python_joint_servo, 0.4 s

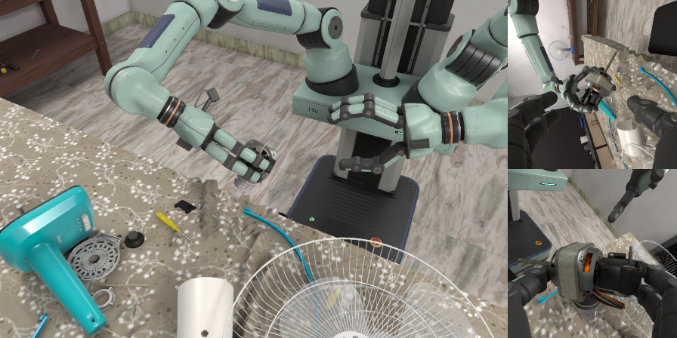R joints 19 54 26 53 -27 114 -87, 670 -160 223, -27 77 -58, 70 57 44, 111, tips 0 -68 176, 15 69 178, -15 63 178. L joints 2 24 2 114 58 61 -153, 594 12 284, 25 -92 -29, -5 28 -96, 103, tips 0 64 177, 15 -62 178, -15 -62 178. Torso joints 416. Camera 1224 128 777, -65 -33 -68, -45 90 -1
right.servo_j([0.336, 0.937, 0.457, 0.933, -0.465, 1.991, -1.516])
right.gripper.move(0.111)
right.move_thumb(0.000, -0.068, 0.176)
right.move_index(0.015, 0.069, 0.178)
right.move_middle(-0.015, 0.063, 0.178)
left.servo_j([0.041, 0.424, 0.030, 1.998, 1.015, 1.072, -2.662])
left.gripper.move(0.103)
left.move_thumb(0.000, 0.064, 0.177)
left.move_index(0.015, -0.062, 0.178)
left.move_middle(-0.015, -0.062, 0.178)
torso.move(0.416)

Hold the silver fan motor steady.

right.servo_j([0.406, 0.944, 0.461, 1.010, -0.265, 1.954, -1.341])
right.gripper.move(0.096)
right.move_thumb(0.000, -0.035, 0.175)
right.move_index(0.015, 0.039, 0.178)
right.move_middle(-0.015, 0.041, 0.178)
left.servo_j([0.028, 0.443, 0.038, 1.996, 1.045, 1.049, -2.671])
left.gripper.move(0.104)
left.move_thumb(0.000, 0.064, 0.176)
